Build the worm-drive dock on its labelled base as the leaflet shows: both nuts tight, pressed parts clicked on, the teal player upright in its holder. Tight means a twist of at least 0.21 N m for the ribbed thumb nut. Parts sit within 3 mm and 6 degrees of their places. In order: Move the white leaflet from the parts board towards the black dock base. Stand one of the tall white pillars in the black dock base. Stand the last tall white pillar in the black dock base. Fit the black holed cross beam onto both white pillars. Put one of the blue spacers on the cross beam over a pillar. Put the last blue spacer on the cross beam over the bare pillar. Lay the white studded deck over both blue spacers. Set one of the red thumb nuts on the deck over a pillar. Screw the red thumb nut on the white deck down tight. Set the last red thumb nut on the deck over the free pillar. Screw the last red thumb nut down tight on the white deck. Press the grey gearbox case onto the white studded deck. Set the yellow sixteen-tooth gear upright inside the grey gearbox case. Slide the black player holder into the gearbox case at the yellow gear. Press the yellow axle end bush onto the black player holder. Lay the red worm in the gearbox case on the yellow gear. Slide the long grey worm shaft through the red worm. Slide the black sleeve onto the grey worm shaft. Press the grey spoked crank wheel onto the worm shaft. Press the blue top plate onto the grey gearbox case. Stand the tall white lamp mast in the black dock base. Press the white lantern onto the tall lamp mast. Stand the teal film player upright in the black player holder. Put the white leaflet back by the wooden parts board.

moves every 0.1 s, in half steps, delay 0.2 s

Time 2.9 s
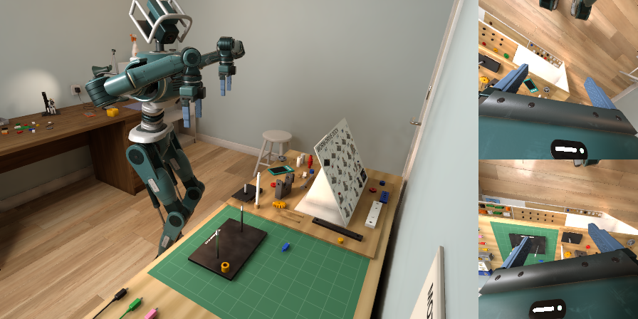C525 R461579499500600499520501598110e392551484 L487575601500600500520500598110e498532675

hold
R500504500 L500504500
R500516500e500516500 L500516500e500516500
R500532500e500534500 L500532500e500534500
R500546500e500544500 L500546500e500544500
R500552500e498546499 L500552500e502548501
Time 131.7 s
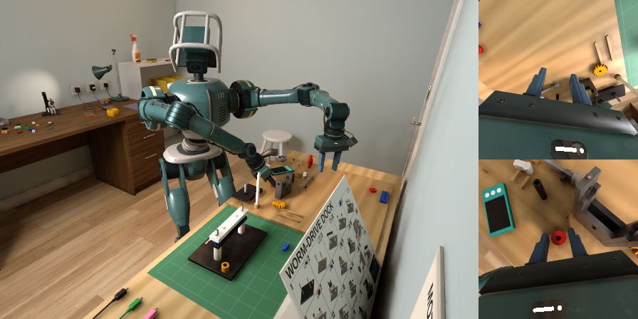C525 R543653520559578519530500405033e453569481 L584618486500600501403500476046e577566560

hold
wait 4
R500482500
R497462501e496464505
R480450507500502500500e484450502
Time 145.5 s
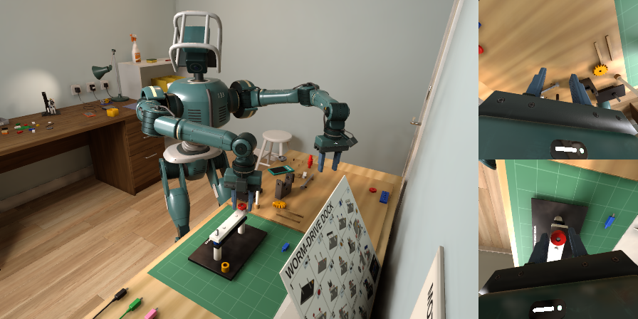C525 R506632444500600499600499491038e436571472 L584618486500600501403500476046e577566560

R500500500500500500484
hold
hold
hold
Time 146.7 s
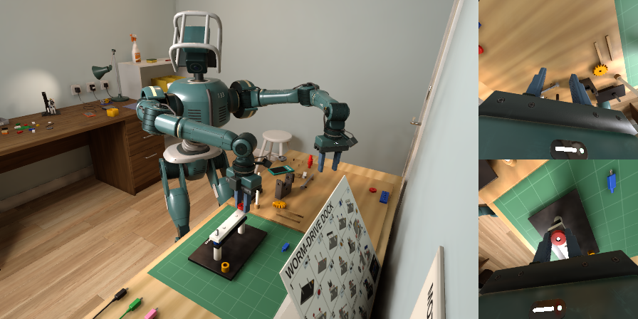C525 R506632443500600500561500421027e436570472 L584618486500600501403500476046e577566560

R497500501500610500500e503486503
R497500501500610500500
R497500501500608500500
R497500501500608500500
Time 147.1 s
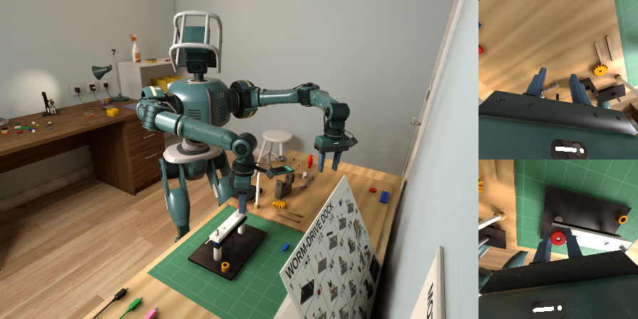C525 R506632443501600500482500402027e437568472 L584619486500600501403500476046e577566560

R499500502500610500500
R499498502500610500500
R499498502501608498500
R499498502501608498500
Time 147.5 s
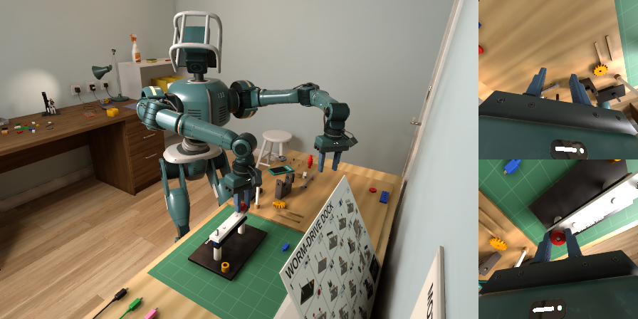C525 R506632443500600500415500447027e437566473 L584618486500600501403500476046e577566560

R499498502501610498500e505484504
R499498502501610498500
R499498502501608498500
R501498503501608498500
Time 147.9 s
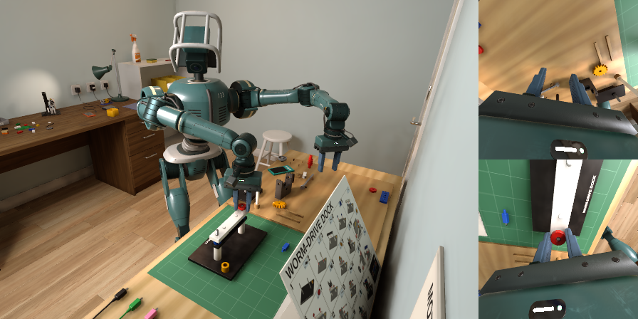C525 R506632443500600500404500527027e438564474 L584618486500600501403500476046e577566560

R501498503501610498500
R501498503499610497500
R502498501498602499511
R502498501500562500500
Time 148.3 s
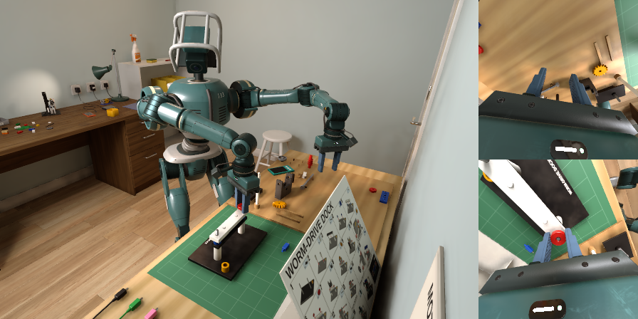C525 R506632443500600500455500589027e439562475 L584618486500600501403500476046e577566560

R500498500500522500500
hold
hold
hold
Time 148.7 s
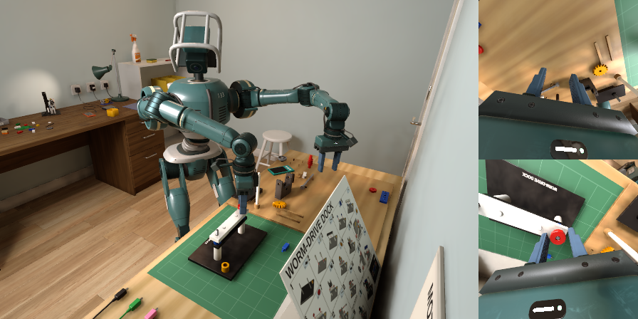C525 R506632444500600500492500600038e440560476 L584618486500600501403500476046e577566560

R500500500500454500500
R500500500500406500500
R500502500500392500500
R500500500500392500500
R500500500500390500500e499504497
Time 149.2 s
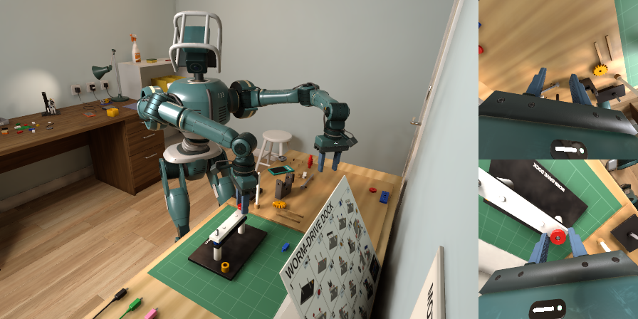C525 R506632444500600500449500586038e439562475 L584618486500600501403500476046e577566560

R500500500500390500500
R500500500500392500500
R500500500500392500500
R500500500500390500500
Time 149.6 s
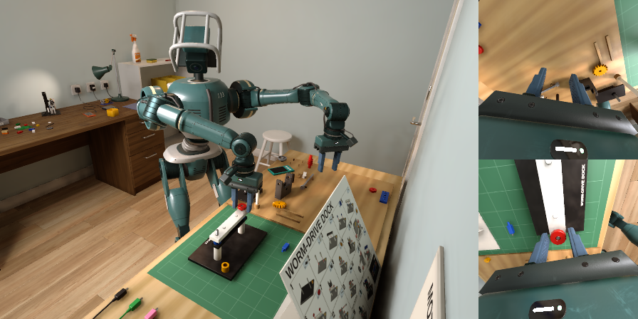C525 R506632444501600500405500531038e438563474 L584618486500600501403500476046e577566560

R500500500498390499500
R500500500497392501500
R500502500499392502500
R500502500502390501500
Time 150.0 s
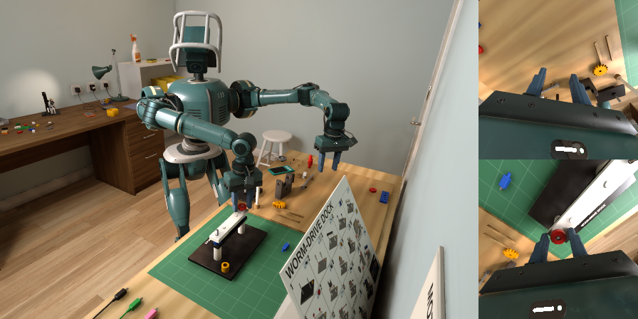C525 R506632444501600500413501451038e437566473 L584618486500600501403500476046e577566560

R500500500500390500500
R500500500500392500500
R500500500500392500500
R500500500500390500500
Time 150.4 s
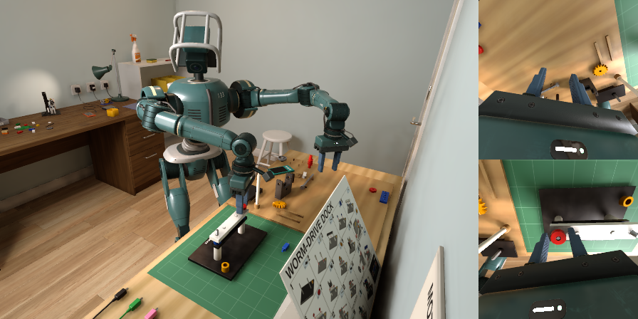C525 R506632444501600500478500402038e436568472 L584618486500600501403500476046e577566560

R500500500499390502500e499500502
R500500500499392502500
R500500500500392500500
R500500500500390500500
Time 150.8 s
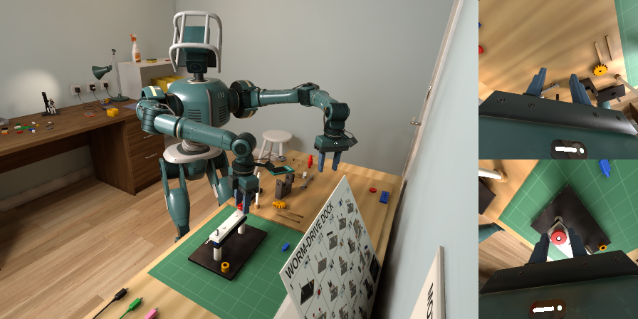C525 R506632443500600499565499424038e436570472 L584618486500600501403500476046e577566560

R500500500500398500500
R500500500500438500500
R500500500500478500500
R500500500
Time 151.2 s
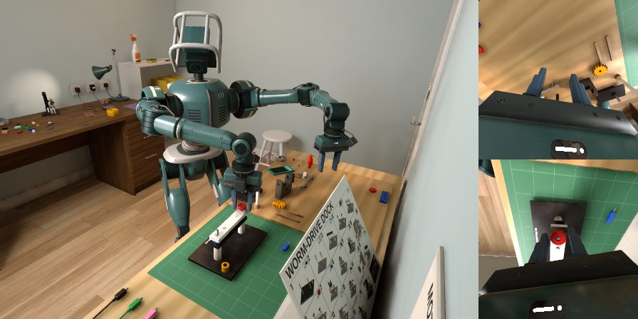C525 R506632444501600500600499490038e435571472 L584618486500600501403500476046e577566560

R500500500500500500484
hold
hold
hold
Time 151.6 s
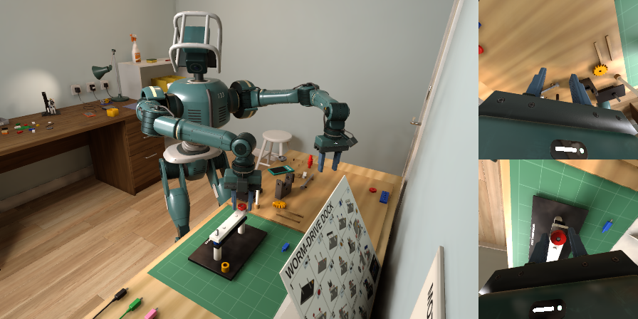C525 R506632444501600500600499495037e435571472 L584618486500600501403500476046e577566560

R500500500500508500500
R500500500500548500500
R500500500500588500494
R500500500500604500500
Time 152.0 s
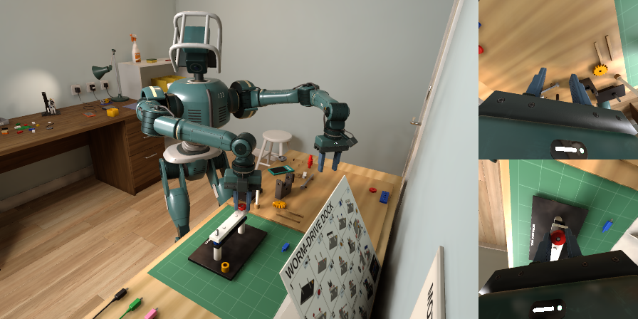C525 R506632444501600500600499492027e435571472 L584618486500600501403500476046e577566560

R498500499500608500500e501488503
R498500499500610500500
R498500499500610500500
R498498499501610498500
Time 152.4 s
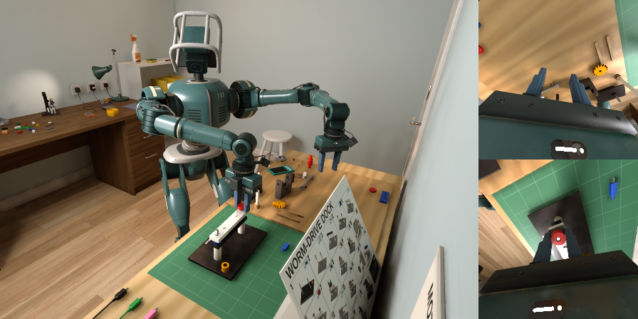C525 R506632443500600500561499421026e436569472 L584618486500600501403500476046e577566560

R497498501500610500500
R497498501500608500500
R497498501500608500500e503488503
R497498501500610500500
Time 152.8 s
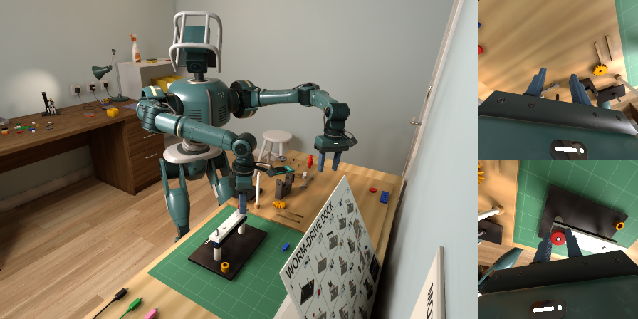C525 R506632443501600500492500400026e436569472 L584619486500600501403500476046e577566560

R497498501500610500500
R499498502501610498500
R499498502501610498500
R499498502501608498500e505484504
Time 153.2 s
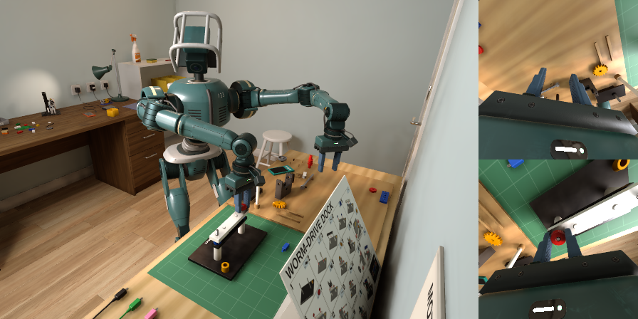C525 R506632443500600499415500447026e437566473 L584618486500600501403500476046e577566560

R499498502501608498500
R499498502501610498500
R499498502501610498500
R501498503501608498500
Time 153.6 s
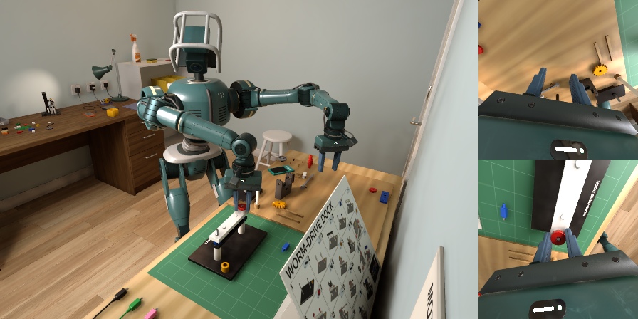C525 R506632443500600500401500517026e438564474 L584618486500600501403500476046e577566560

R501498503500608500500
R501498503500610500500
R502496501501602498512
R502496501500562500500
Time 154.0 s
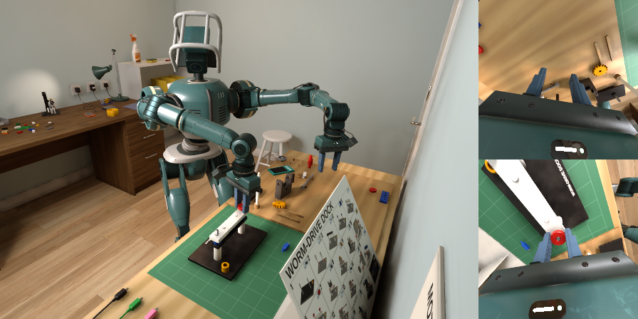C525 R506632443500600500455500589026e439562475 L584618486500600501403500476046e577566560

R502496501498522499500
hold
hold
hold
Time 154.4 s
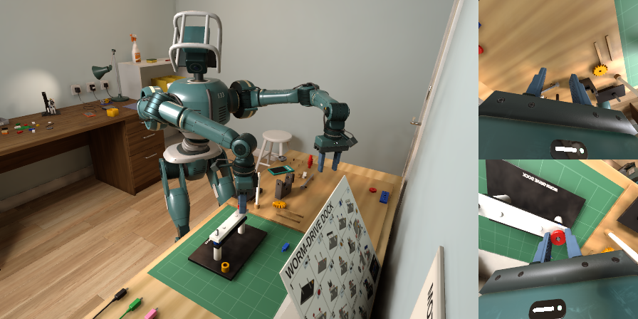C525 R506632443500600500492500600026e439561475 L584618486500600501403500476046e577566560

hold
hold
hold
hold
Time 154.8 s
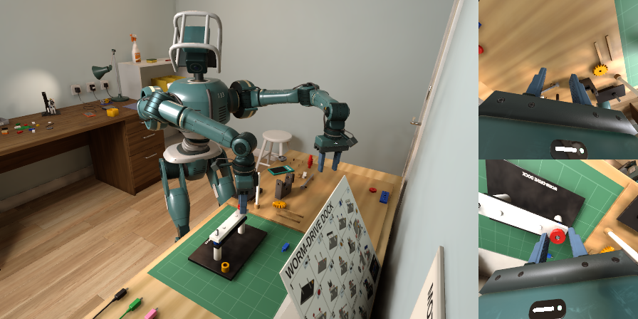C525 R506632444500600499492501600038e439560475 L584618486500600501403500476046e577566560

R498502499500454500500
R498502499500408500500
R500500500502392501500
R500500500499392502500e501506498
R500500500499390502500
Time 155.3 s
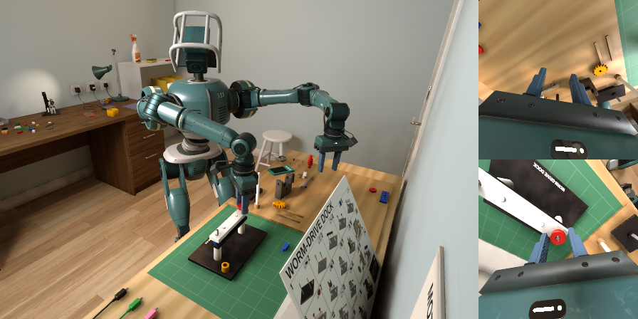C525 R506632443501600500450501586038e438563474 L584618486500600501403500476046e577566560

R502500501500390500500
R500500500500392500500
R500500500500392500500
R500500500500390500500
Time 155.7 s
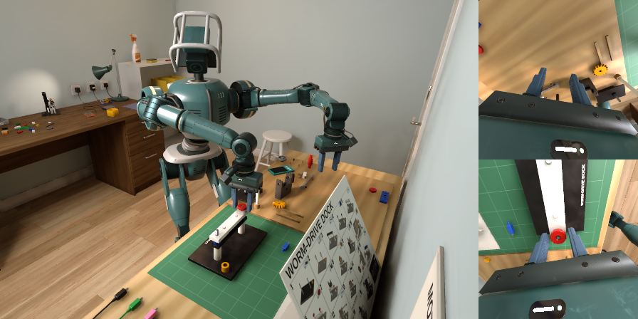C525 R506632443501600500405501531038e438564474 L584618486500600501403500476046e577566560

R500500500499390502500
R500502500499390502500
R500502500500392500500
R500500500500392500500
